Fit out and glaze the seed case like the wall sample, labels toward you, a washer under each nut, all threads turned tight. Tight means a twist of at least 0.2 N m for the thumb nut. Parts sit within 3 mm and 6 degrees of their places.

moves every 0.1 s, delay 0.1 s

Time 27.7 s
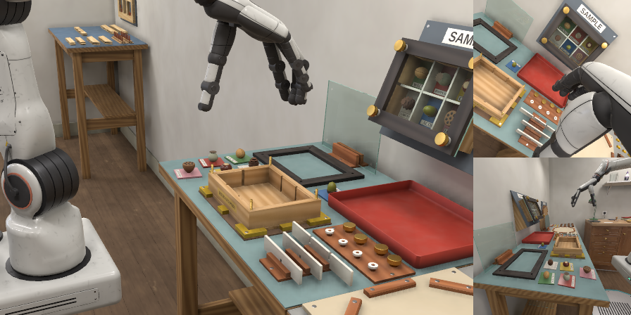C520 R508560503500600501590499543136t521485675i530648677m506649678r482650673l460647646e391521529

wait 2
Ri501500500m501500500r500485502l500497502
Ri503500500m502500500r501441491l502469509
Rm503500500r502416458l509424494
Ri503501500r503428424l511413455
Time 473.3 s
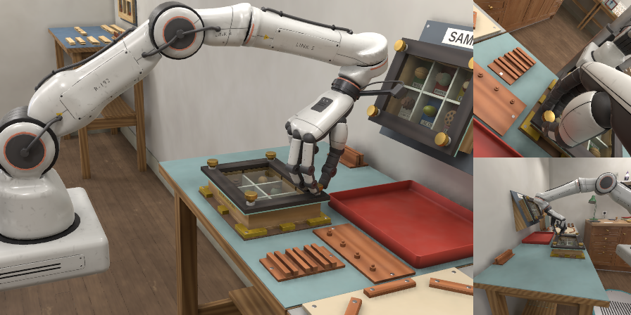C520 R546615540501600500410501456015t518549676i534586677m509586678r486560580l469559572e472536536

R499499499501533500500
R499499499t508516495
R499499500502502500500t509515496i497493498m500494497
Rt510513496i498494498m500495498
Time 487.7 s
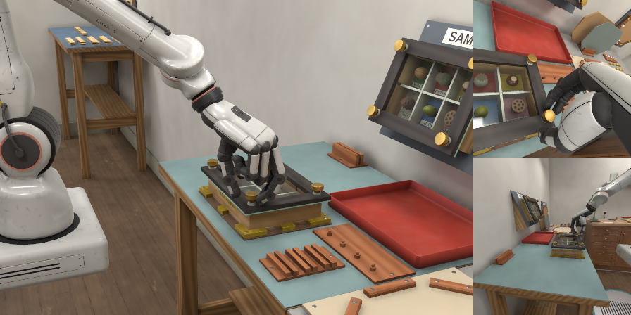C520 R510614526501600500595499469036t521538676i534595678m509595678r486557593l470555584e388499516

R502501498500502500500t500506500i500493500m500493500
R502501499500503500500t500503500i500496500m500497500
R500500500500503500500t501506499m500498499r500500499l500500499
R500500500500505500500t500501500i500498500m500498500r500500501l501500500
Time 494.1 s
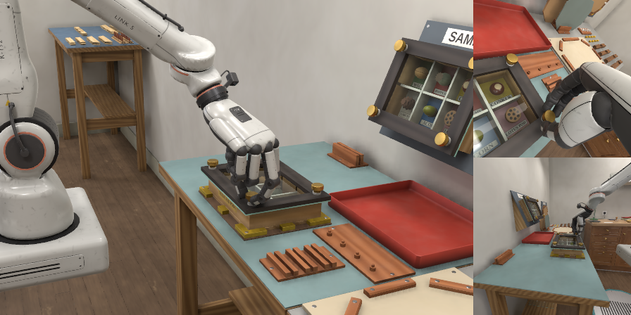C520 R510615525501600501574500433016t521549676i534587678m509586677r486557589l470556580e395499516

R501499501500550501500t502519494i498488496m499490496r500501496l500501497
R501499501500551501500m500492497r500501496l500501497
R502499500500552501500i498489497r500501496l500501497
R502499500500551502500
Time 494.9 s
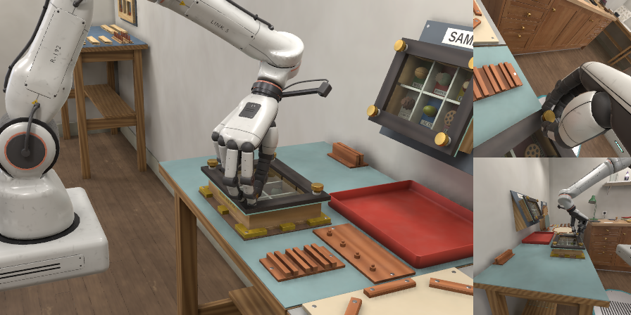C520 R511615526501600499434501425015t520549676i534586678m509585677r486559581l469559573e436506529

R501499498501551500500t504518495r499502498
R500499498502552500500
R500499497502551500500
R500499497502551500500t503516495i498490497m500493497
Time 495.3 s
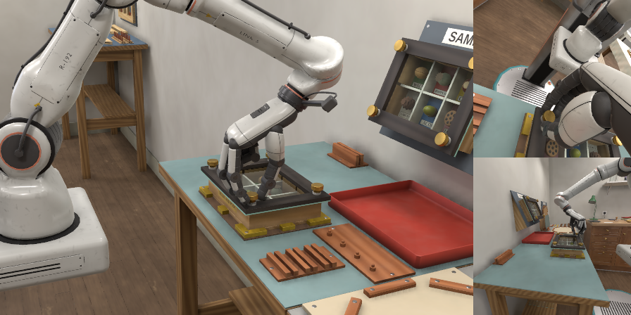C520 R511615525500600499400500494015t521549676i534586678m509585677r485561579l469559572e448512524

R500499498502543499500t503515495i498491497m500494497
R500499498502523499500t503513496i498492497m500495498
hold
R500499499501500499500m500494498
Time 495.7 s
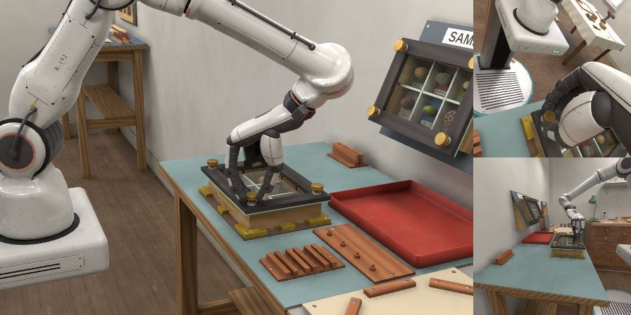C520 R511615525500600500409500542016t520549676i534586678m509586677r485561579l469559572e449512517

Rt503510497i498493498m500495498
Rt502506499i499496499m500497499
R499498500500499499500t500501500i500499500m500499500
R499498500500497499500t500499500i500501500m500501500
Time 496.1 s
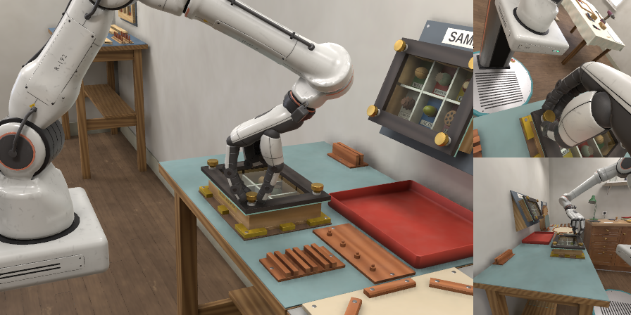C520 R512615525500600500409500542017t521548676i534587678m509586678r485561579l469559572e449512517

R500499500500494500500t500499500i500501500m500501500
R500499500500485500500t500498499i500502499m500502499
R499499500500467500500t500498500i500502500m500502500
R498499501500454500500t500494500i500505500m500505500r500498503l501498503
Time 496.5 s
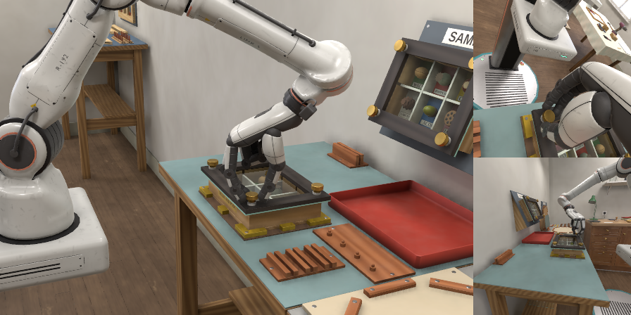C520 R512614525501600500403501524021t520547676i534589678m509588677r485561579l469559572e449512518

R499500502499449500500i499504500m500506500r500499505l500498505
R499500501499449500500t501495500m500504500r501496507l501497509
R498499501499448500500m500501500r500498508
R497499501498447500500m500499500r500500506l501500504
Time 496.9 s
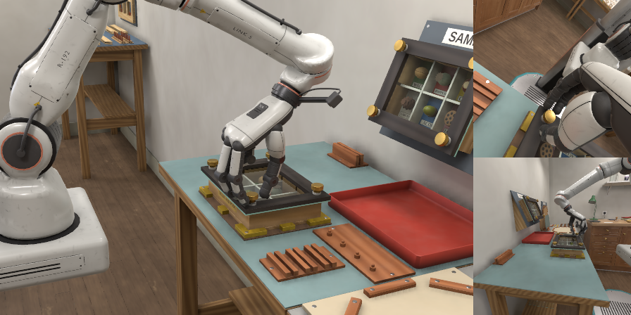C520 R512615525501600502414502449032t521541676i534593678m509594678r486558586l469556579e445510526

R497499501498448500500r500500506l501500502
R498499501499449500500r500500503l501500502
R498499500499449500500r500500503l500500502
R498499500499449499500r500500502l500500502
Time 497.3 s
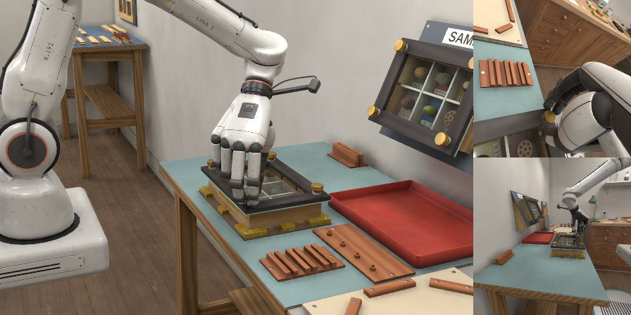C520 R511615526500600501476501403032t521540676i533593678m509593677r486557592l470556583e430503528

R497499499500448499500
R497499499500449499500l501499501
R498499499500449499500
R498499499500452499500
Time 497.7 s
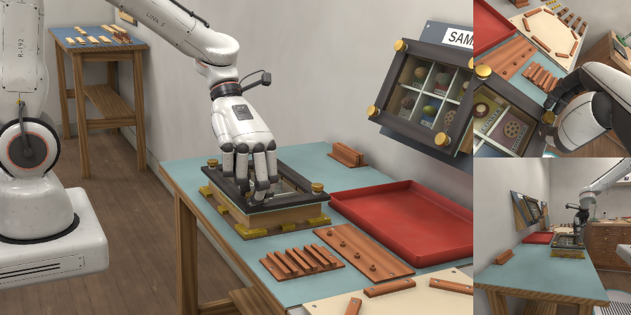C520 R511615526500600500552500415032t521540676i533593678m509593677r486557594l470556584e409499521

R498499499500461499500
R498499499501469499500
R499499499501472499500
R500499498501479499500
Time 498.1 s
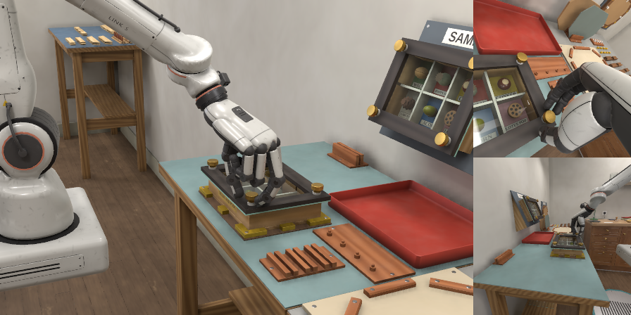C520 R510615526499600500590501456032t521540676i533593678m509593677r486557594l470555584e393499516

R500499498500490499500
hold
hold
hold
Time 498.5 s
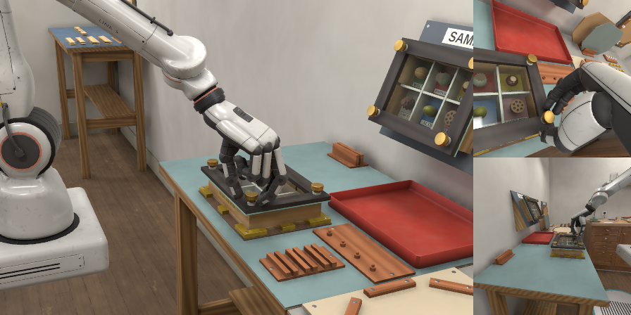C520 R510614525500600500595500470032t521540676i533593678m509593677r486557594l470555584e389499516

R499500500501502500500t500503500i500496500m500496500
hold
R500500500500502500500i500496500m500496500
R500501500500503500500t500503500i500496500m500496500
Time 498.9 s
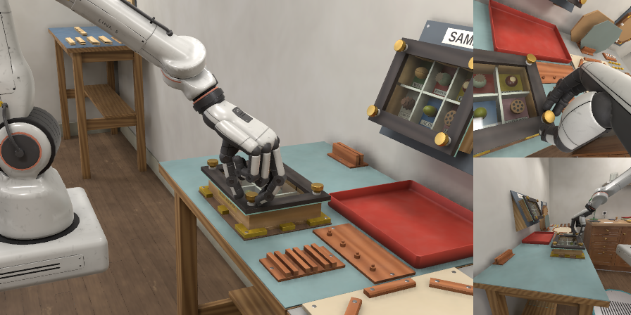C520 R510614525500600501595500468026t521543676i533590678m509590678r486557594l470555584e389499516

R500501500500505500500i500496500m500496500
R500500500500510500500t500503500i500496500m500496500
R499499501500521500500t500503501i500501500m500501500
R499499501500532500500m500501500
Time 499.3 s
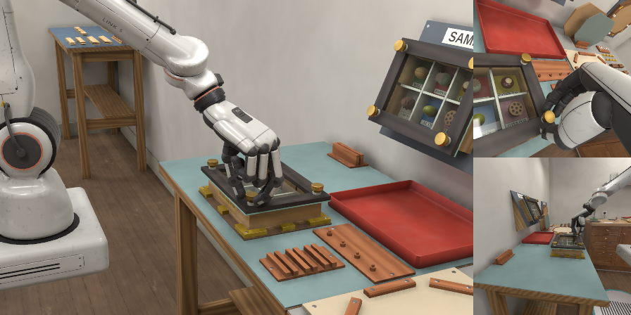C520 R510615525501600501590500456020t521545676i534587678m509587678r486557594l470555584e390499516

R500500501499540500500t500501499i499497499m500497499r500500499
R501500501499546501500t501509497i499491498m500493498r500500497l500501498
R501501501500550501500t502516494i498488497m500490496r500500496l501500496
R501501501500551501500t502519494i498488497m499489496r500500496l501501496
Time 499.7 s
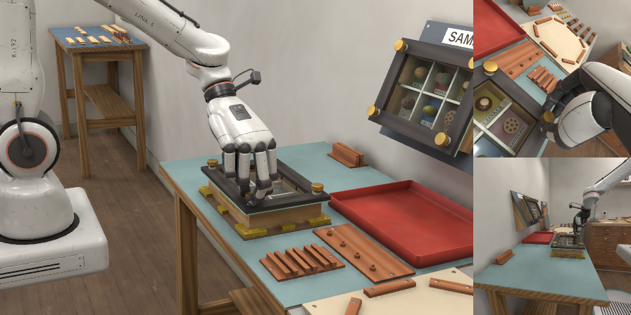C520 R510614525502600501545500411017t521547676i534586678m509586678r486557592l470556583e404498519

R501500501500551502500t502520494r500500496l501501496
R501501501500551502500r500500496l501501496
R501501500501552501500i498489496r500500496
R501501500501551501500t503517494r500501496l500501497
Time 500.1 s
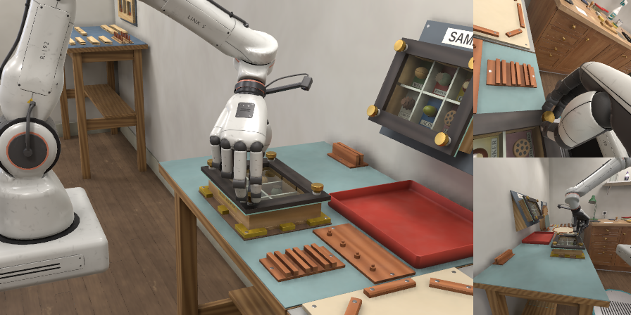C520 R511614526502600500469500405015t521549676i534586678m508584677r486557587l470557578e427502527

R501501499501551501500t503515495i498490497m500492497r500501496l500501497
R501501499501551501500r499501496l500501497
R501501499502552501500r499501496l500501497
R501501498502551500500
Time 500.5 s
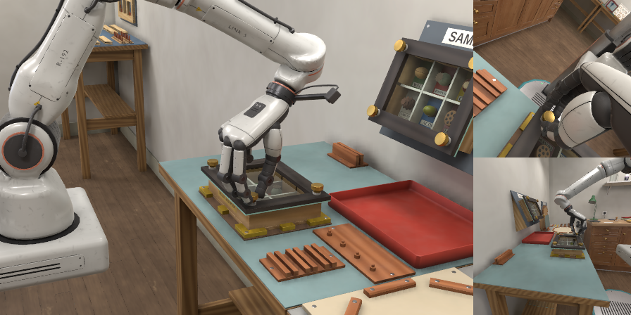C520 R511614525501600499411500455015t521548676i534586678m508584677r486558582l470558574e444509527

R500500498502551500500
R500500498502551499500m501493497r500502499l500501499
R500500498502544499500
R500500499502524499500
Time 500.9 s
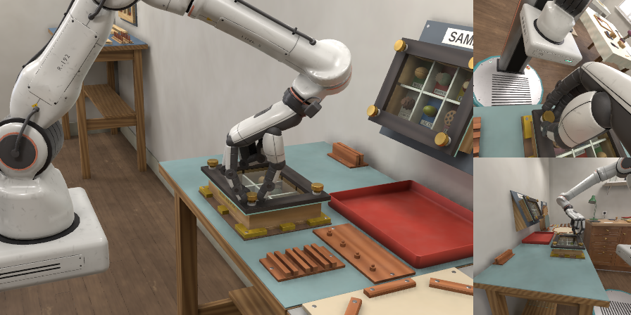C520 R511614525500600499405501530015t521548676i534585678m509584677r486559580l469559573e449512520

Rt502514496r499502499
hold
Ri498491497
Rt501509497i499494498m500496498
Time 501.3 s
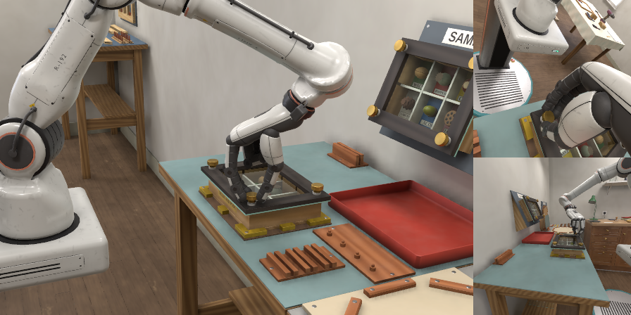C520 R511614525500600500409500542016t521548676i534585678m509584677r485561579l469560572e448511517

R500500499500499500500t500502500i500499500m500499500r500499500
R500500499500497500500t500499500i500501500m500501500
R500500499500493499500t500499500i500502500m500501500
R500500499500484499500t500498500i499502500m500502500
R499500500500468500500t500497500i499502500m500502500
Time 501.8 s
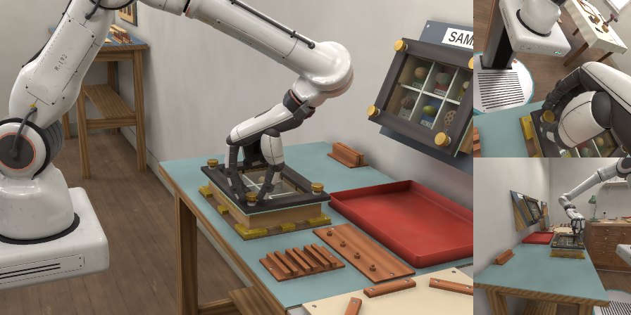C520 R511614525501600500407500537019t521547676i534588679m509586678r486560580l469560572e449512518

R499500501500454500500t500494500i500506499m500506499r500499502l501498503
R499499502499449500500t500496500i500505499m500507499r500499505l500498505
R498499501499447500500t500497501i500503500m500506500r500499505l501497508
R498499501499448500500m500501500r500498509l501498507
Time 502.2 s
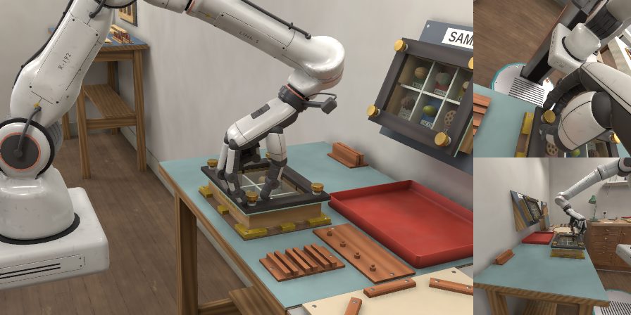C520 R512615525501600501403501476030t521542676i534593678m509592677r486559582l469558575e447511524

R498499501499448500500l500500504
R498499501499448500500r500499507l501500502
R498498501499447500500m500499501r500500503l501500502
R497498501499447499500r500500503l501500502
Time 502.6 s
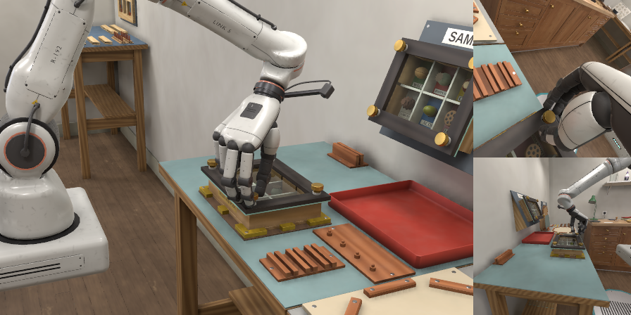C520 R511615526500600501448501414032t521541677i534593678m509593677r486557591l469557581e435505528

R497499500499448499500l500500502
R497499499499449499500t500499500r500500501l500499502
R498499499500448499500
R498499499500450499500
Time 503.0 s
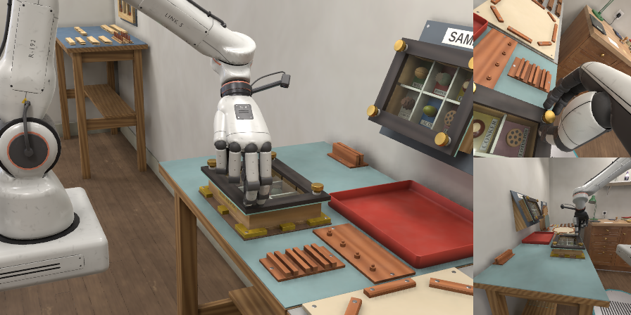C520 R511615526500600500526500403031t521540677i534593678m509593678r486557594l469556584e414499523

R498499499500454499500l501500500
R498499499500463499500
R499499499501469499500
R499499499501472499500
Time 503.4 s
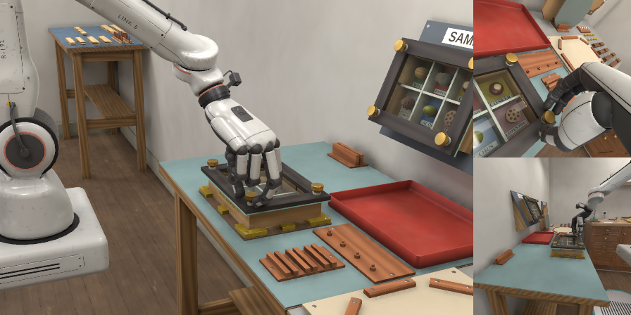C520 R510615525500600500581500442032t521540677i534593678m509593678r486557594l470555585e395499516

R500498498501478499500
R500498499500490499500
hold
hold
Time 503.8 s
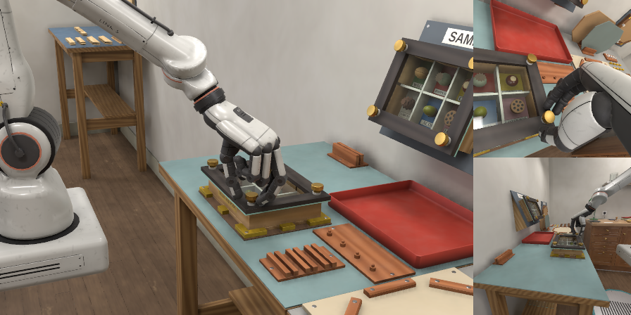C520 R510614525500600500595500470032t521540677i534593678m509593678r486557594l470555584e389499516

hold
R500501499501501500500t501506500i500494500m500494500
R500501499501502500500
R499500500500502500500t500506500i500494500m500494500
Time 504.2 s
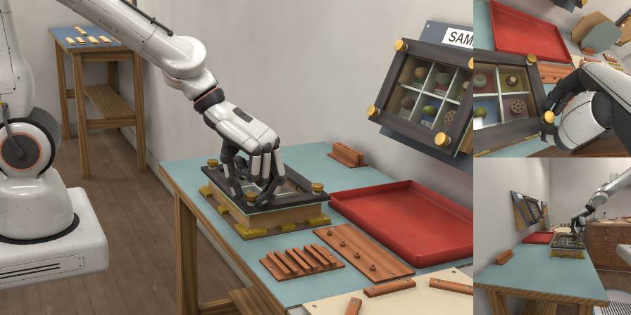C520 R510615525500600500595500469027t521542677i534590678m509590678r486557594l470555584e389499516

R499500500500503500500t500502499i500498499m500498499
R499500500500505500500t500506498i500496499m500496498r500500498l500500499
R500500501500510500500t501513496i499493498m500493497r500500496l501500496
R499500501500521500500t502520494i498489497m499489496r500500496
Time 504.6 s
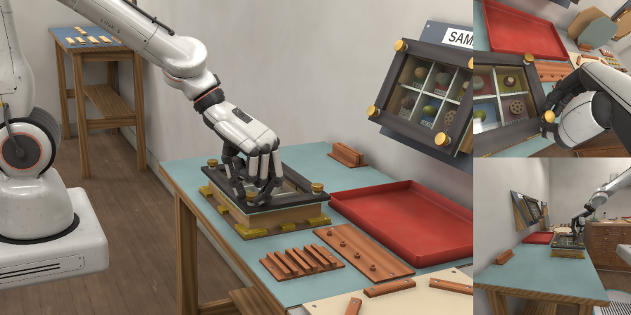C520 R510615525500600501592500462019t521547676i534587678m509587678r486557593l470555584e389499516

R499499501500532500500t503519494i498489496m499489495r500500496l501501496
R500499501499540500500t502519494i498488496m499488495r500500496l501501496
R501499501499546501500t502519494r500500496
R501499501500550501500m500490496r500501496l500501497
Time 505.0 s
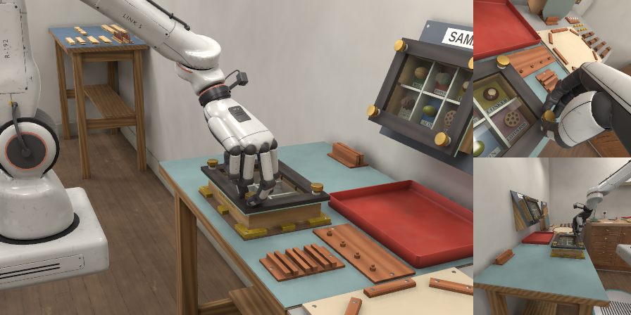C520 R510615526501600501561500421015t521549676i534586678m508585677r486557588l470556578e399498517

R502499501500551501500r500501496l500501497
R502499501500552501500
R502499500500552501500t502518494i498490497m500491496r500501496l500501497
R502499500500551501500t503517495
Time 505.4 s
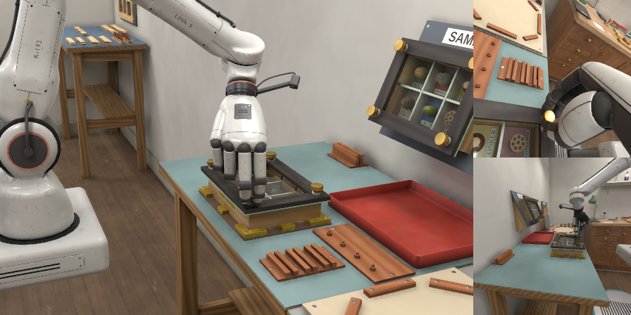C520 R511615526502600500488501401015t521549676i534586678m509585678r486557583l470557575e421501526

R502499499501551501500i498491497m500492497r499501497l500501498
R501499499501551501500t503516495r499502498l500501499
R501499499501551501500t502515495l500501499
R501500498501552500500t502514495i498491497m500493497r500502499
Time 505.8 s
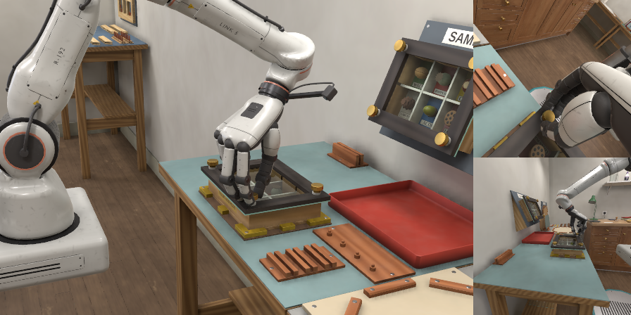C520 R511615526501600499422501438016t521549676i534586678m509585678r486559580l469559573e440508528

R501499498501552500500t502514496r500502499
R501499498502551500500t502515496m499492497
R501499498502551500500t503517495i498490497m499491497
R500499498502544500500
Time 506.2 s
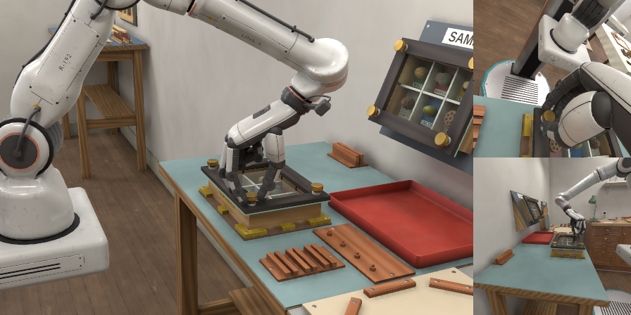C520 R511615525500600499401500512016t521549676i534586678m509585678r486561579l469559572e449512522

R500499498501524499500t502516495
R500499499t502515496m500493497
R500499500501500499500t502513496i498491497
Rt502512496m500494497
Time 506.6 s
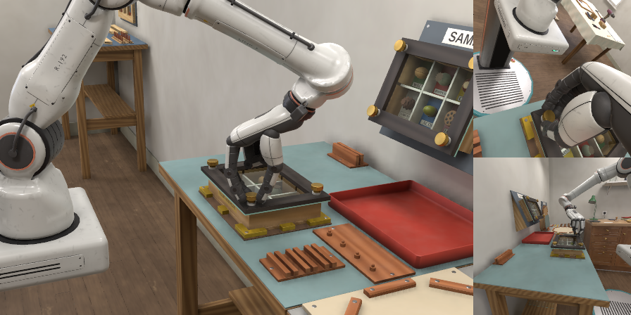C520 R511615525500600499409500542015t521549676i535586678m508585678r486561579l469559572e449512517

Rt501507498i498495499m500496499
R500499499500499499500t500501500i500499500m500499500
R499498499500497499500t500499500i500501500m500501500
R499499500500494500500t500499500i500501500m500501500
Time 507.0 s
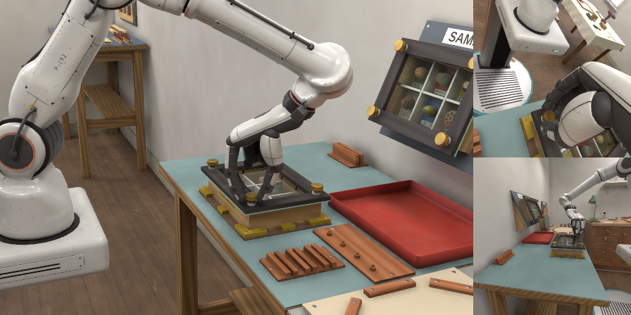C520 R511615525501600500409501541017t521548676i535587679m508586678r486561579l469559572e448511517

R500499500500485500500t500498500i500502500m500502500
R499499500500467500500t500498500i500502500m500502500
R498500501500453500500t500494500i500505499m500506499r500498503l501498503
R499500502499449500500i499504499m500506499r500499505l500498505
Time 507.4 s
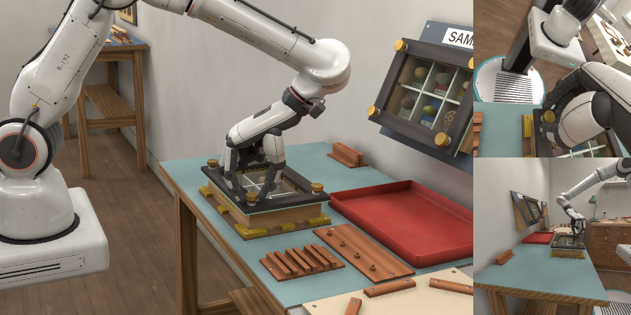C520 R511615525501600501400501505022t521546676i535590678m508589678r486561579l469559572e449512520

R498499502499449500500t500496500i499503500m501504500r500495507l501497508
R498499502499448500500t500498500r500498508l501498507
R498499501498448500500r500500506l500500504
R498499500498448500500m500499500r500501505l501500502
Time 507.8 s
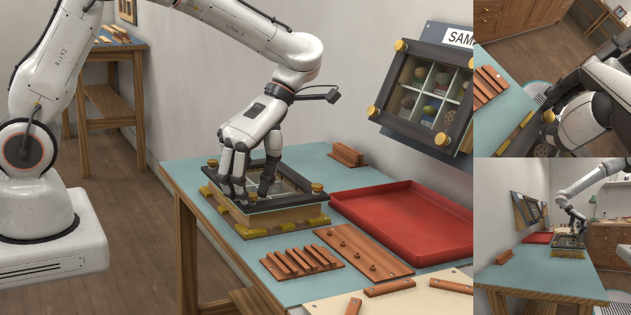C520 R511615526501600501426501433031t521541676i534593678m509594678r486557588l469556581e443509527

R498499500499448500500r500500503l501500502
R498499500499448499500r500500503l501500502
R497498500500448499500r500500502l500500502
R497498500500448499500l500499502
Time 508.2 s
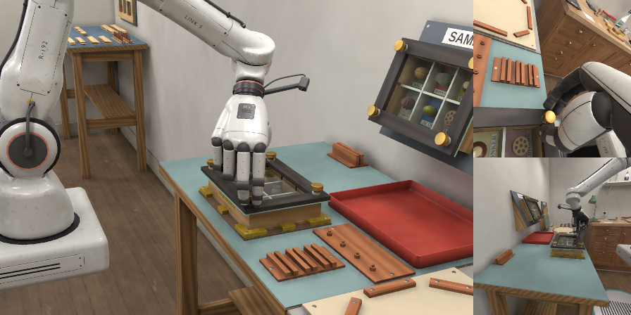C520 R511615526500600500496501400031t521541676i534593678m509593678r486558593l470556583e425502527

R497499499500448499500
R497500499500449499500
R498500499500453499500
R499499499500462499500
